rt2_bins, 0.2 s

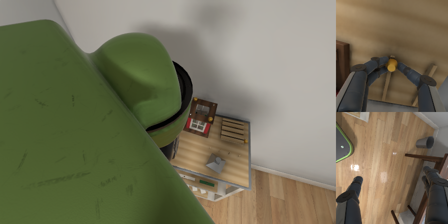R 340 -316 111, 40 -15 -90, 85 -31 43, 126, tips 0 -75 146, 12 74 147, -12 74 147. L 292 610 43, 3 -2 -100, -84 54 -3, 16, tips 0 19 145, 12 -16 147, -12 -14 147. Base. Head 68 55. Camera 60 69 998, 22 54 -82, 93 -38 0

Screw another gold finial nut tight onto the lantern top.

0 128 128 128 128 128 128 0 128 128 128 128 128 128 128 128 128 128 128 128 128 128 128 252 128 128 128 128 129 127 128 129 127 128 128 128 128 128
